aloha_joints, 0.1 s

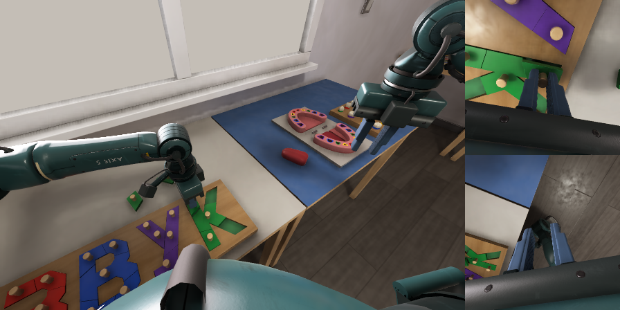R joints 87 78 -62 121 -77 112 77, 341 -346 237, 0 0 -100, -53 -85 0, 24. L joints 82 25 -93 105 -99 85 13, 400 47 49, -1 0 -100, 93 37 -1, 13. Torso joints 290. Base. Camera 110 -15 483, 71 -14 -69, -19 -98 0
[1.430, 0.428, -1.629, 1.839, -1.720, 1.492, 0.233, 0.12, 1.514, 1.364, -1.077, 2.114, -1.349, 1.949, 1.344, 0.22, 0.290, 0.000, 0.000, 0.000]

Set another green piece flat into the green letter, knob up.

[1.421, 0.429, -1.635, 1.836, -1.730, 1.485, 0.241, 0.00, 1.514, 1.364, -1.077, 2.114, -1.349, 1.949, 1.343, 0.22, 0.290, 0.000, 0.000, 0.000]
